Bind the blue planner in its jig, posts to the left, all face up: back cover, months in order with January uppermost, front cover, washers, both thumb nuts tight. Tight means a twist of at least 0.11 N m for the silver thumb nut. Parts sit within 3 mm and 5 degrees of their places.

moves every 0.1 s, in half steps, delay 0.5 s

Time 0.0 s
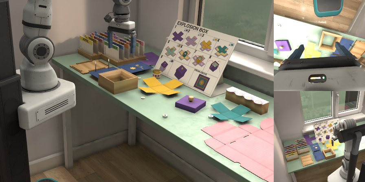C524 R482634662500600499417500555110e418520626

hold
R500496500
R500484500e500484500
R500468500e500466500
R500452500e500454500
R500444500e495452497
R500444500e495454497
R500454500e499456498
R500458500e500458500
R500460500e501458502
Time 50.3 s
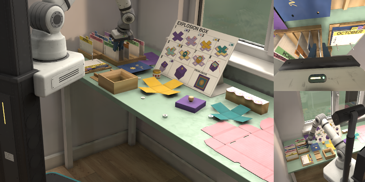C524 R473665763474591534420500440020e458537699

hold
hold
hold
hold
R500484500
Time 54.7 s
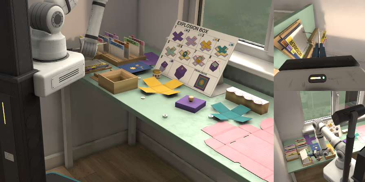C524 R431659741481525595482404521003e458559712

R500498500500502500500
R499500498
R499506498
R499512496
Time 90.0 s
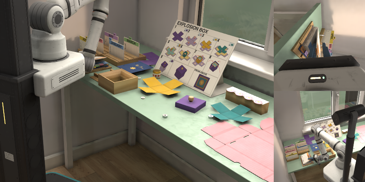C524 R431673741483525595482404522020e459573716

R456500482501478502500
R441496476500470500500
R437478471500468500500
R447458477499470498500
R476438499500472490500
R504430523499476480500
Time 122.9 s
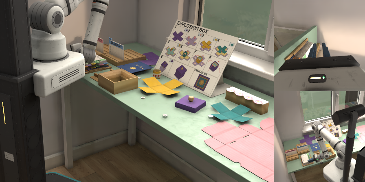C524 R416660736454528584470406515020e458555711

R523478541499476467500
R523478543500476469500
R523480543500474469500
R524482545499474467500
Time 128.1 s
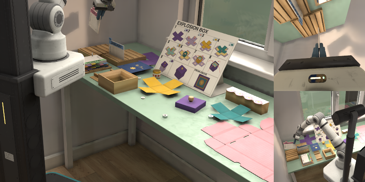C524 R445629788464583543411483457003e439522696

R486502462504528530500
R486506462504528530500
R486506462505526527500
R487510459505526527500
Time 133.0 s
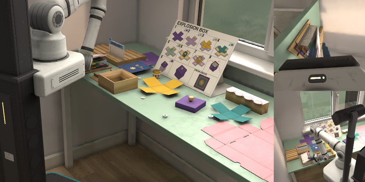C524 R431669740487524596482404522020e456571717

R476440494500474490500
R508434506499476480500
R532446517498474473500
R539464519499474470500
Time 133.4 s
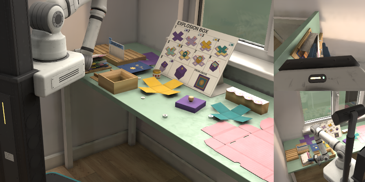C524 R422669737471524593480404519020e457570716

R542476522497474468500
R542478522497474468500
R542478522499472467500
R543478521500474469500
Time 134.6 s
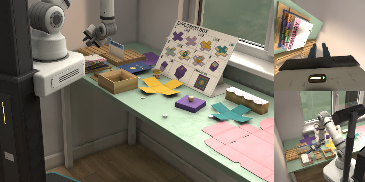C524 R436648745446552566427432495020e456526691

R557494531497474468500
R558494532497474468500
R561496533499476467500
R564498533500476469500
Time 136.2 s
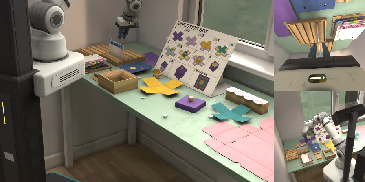C524 R480653768473591533421499439020e458535697

hold
hold
R500500500500500500480
hold
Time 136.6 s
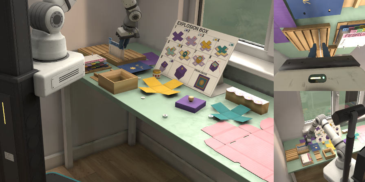C524 R480665768474591533421499439020e461542701

hold
hold
hold
hold
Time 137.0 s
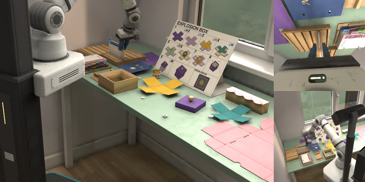C524 R480666768474591533420499439019e461541701

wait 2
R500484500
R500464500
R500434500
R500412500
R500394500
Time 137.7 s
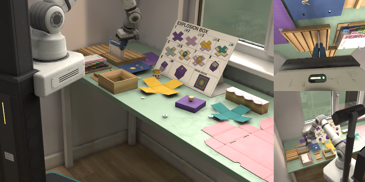C524 R480666768474591533420499439003e461542701

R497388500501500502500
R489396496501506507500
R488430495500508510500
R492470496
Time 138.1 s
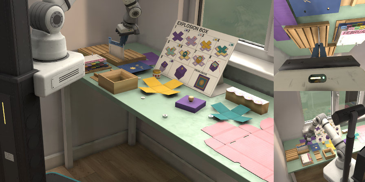C524 R480654768474591534420500440004e458534697

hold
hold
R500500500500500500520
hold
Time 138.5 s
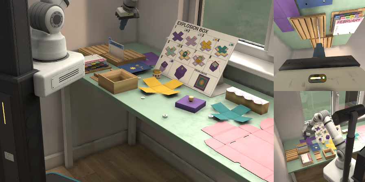C524 R478634767472589535418497442000e453523689

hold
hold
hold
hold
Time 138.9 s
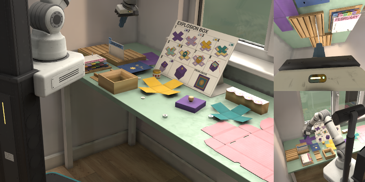C524 R478633767472589535418496443000e453523689

R500504500
R502516499
R503534500500498497500
R503550500499496496500
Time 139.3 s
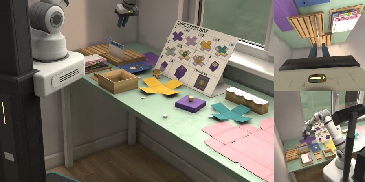C524 R478633767472589535418496443020e453523689

R503562500499496496500
R506566501499496496500
R506566501500496497500
R503562500500498497500
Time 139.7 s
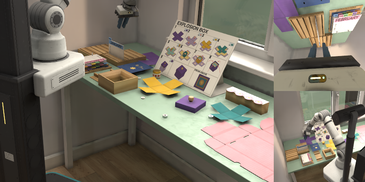C524 R479637767472589535418497442020e454524690

R502560499500500497500
R500558500
R500554500
R500542500
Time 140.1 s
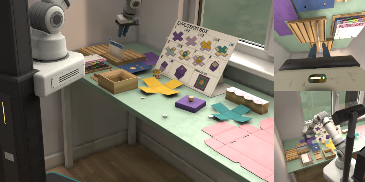C524 R480650767473590534420499440020e457532695

R500526500
R500512500
hold
hold
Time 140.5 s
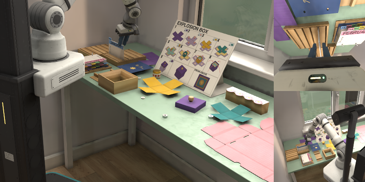C524 R480662768474591534420500440020e460539699

R500498497500498500480
hold
R500500500500500500500
hold
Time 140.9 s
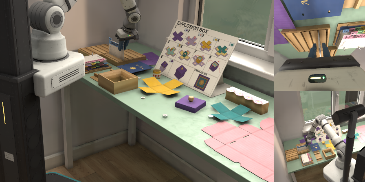C524 R480666768474591534420500440020e460541701

hold
hold
hold
hold
R500484500
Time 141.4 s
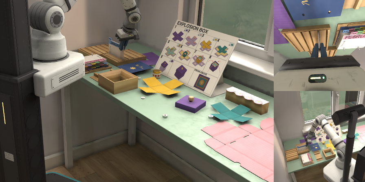C524 R480666768474591534421500439003e461541701

R500464500
R500434500
R500412500
R500394500
R497388500
R491396495501506507500
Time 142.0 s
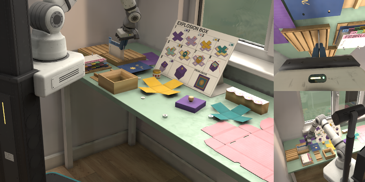C524 R480662768474591534421500439003e460539700

R480412491503514516500
R472442485504522523500
R466470484505526527500
R465490483506528529500
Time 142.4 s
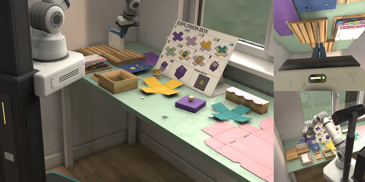C524 R480642768474591534420500439003e455527693

R463496481506526529500
R463496481506526529500
R463496481504528530500
R465498483504528530500
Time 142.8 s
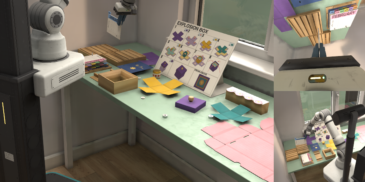C524 R474629765467586540413489451003e451519686

R466498481506526529500
R465500480506526529500
R465502480505528527500
R463504481505528527500
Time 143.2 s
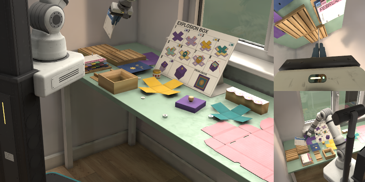C524 R467629761459576550409472468003e451517682

R465506483506526529500
R466510481504526530500
R466514481504526530500
R465518480506528529500
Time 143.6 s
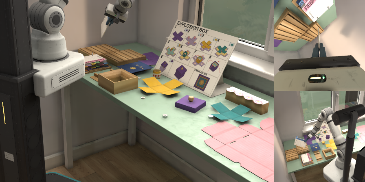C524 R459629757455565561412455485003e451515680

R465522480506528529500
R465526480506526529500
R465532480503526529500
R464538478503526529500
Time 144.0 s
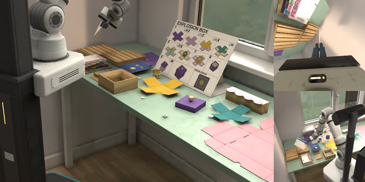C524 R452631754456554572422437499003e452516681

R464542478506526529500
R465548477506528529500
R465552477506528529500
R464554478506526529500
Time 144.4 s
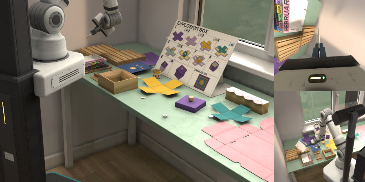C524 R445636750461543582438422511003e455521685

R465554477505526527500
R469560479503524526500
R473562480504522523500
R483556488504514515500
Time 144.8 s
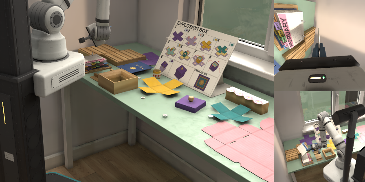C524 R438645745470532590458411518003e458534697

R492542494502506506500
R497522497
hold
R498500501
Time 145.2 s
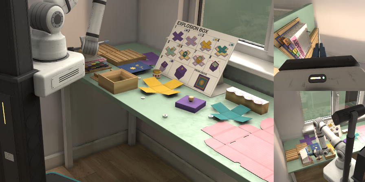C524 R432658741481525595479404521003e458555710

hold
R500500500
R500504500497500500500
R497510500
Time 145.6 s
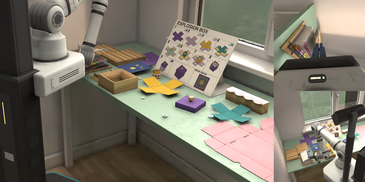C524 R431663740483524596483404521003e458564714

R497514500
R499516498
R500518500
R501518502
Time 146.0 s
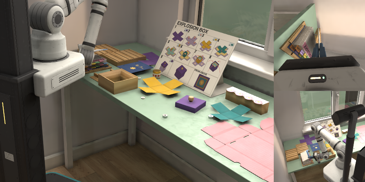C524 R431664740483524595482404521003e458564714

hold
hold
hold
R500502500498500501517
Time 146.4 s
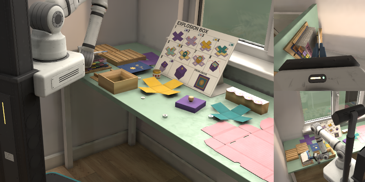C524 R430667740483525595482404522003e458567715

hold
R500500500500500500500
hold
hold
hold
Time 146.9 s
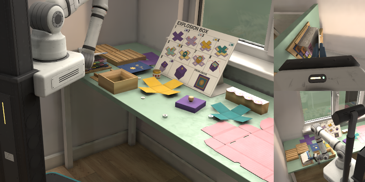C524 R430668740483525595482404522003e458569715

hold
hold
R492500496500496500500
R482498491500490500500
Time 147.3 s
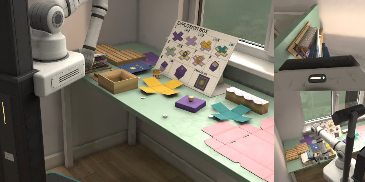C524 R430669741482525595483404522020e458569715

R467498486500482500500
R456498482500476500500
R444498476500470500500
R441492473500470500500
R454468479500476500500
R473444486
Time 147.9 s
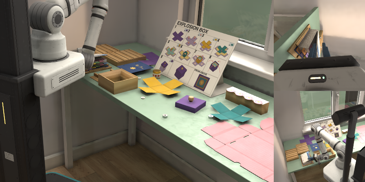C524 R427668739476525594481404521020e459569715

R486444493500494500500
R495460497
hold
R500494500
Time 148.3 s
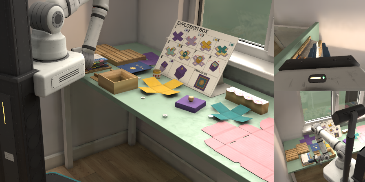C524 R416666734459525588477404517020e458566714

hold
hold
R517500499500500500540
R536500499498500501540
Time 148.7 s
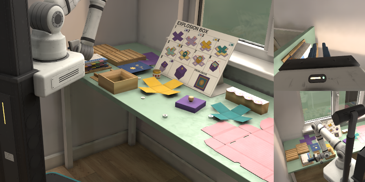C524 R414657733457525587477404516020e457557712

R564500496498500501540
R584502495496500501540
R603502495496500501540
R611502493496500501536
R614502494496500501500
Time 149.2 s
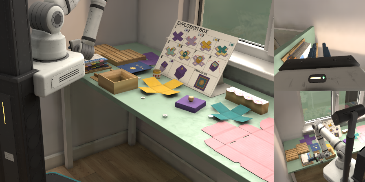C524 R418657733457525586477404517030e460556709

R615502495494500499500
R615502495
R615502495496500498500
R614502494496500501500
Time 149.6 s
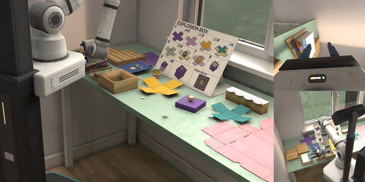C524 R437658732456527586478404519066e476551694

R613502495496500501500
R613502495496500501500
R614504496494500499500
R613506495
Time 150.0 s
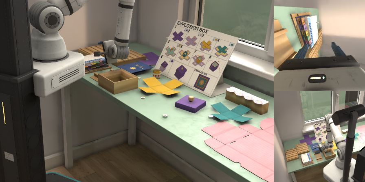C524 R461658731456530585478405522084e485549680

R607512494497500500500
R586532497497500500500
R560550500497500500500
R530552501
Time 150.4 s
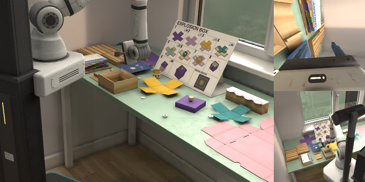C524 R485659730455533583478406525084e492550671

R511542501
R501522502
R498508501
R500500500
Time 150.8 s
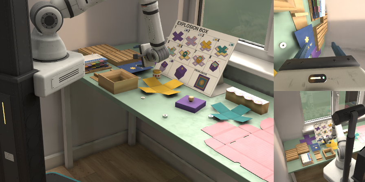C524 R503665729455535582478406527084e497560667

hold
R500502500
R494508505
R491516510498498501500
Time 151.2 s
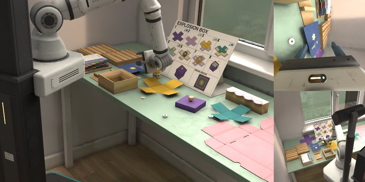C524 R504671729455535582478406527084e499565668

R488516517
R487512521
R487508521
R488506517
R493504511
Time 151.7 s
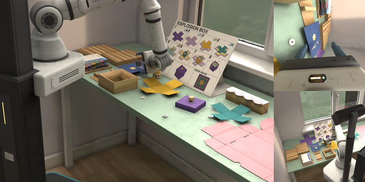C524 R503673730454535582478406528084e499566669

hold
hold
hold
R500500500500500500460
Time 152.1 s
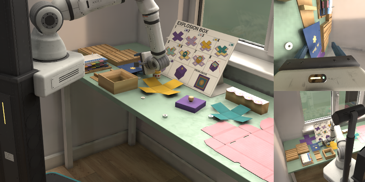C524 R501675734454535582478406528084e498568672

R500500500500500500460
R500500500500500500460
R500498500500500500460
R500498500500500500460
R500498500500500500460
R500500500500500500460
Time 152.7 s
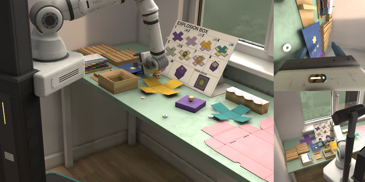C524 R501675735454535582478406528079e498568673

R500500500500500500461
hold
hold
hold
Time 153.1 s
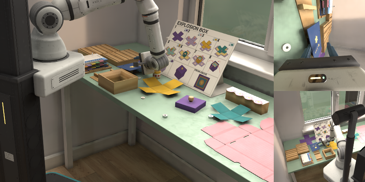C524 R501675735454535582478406528043e498568673

hold
hold
hold
R500484500
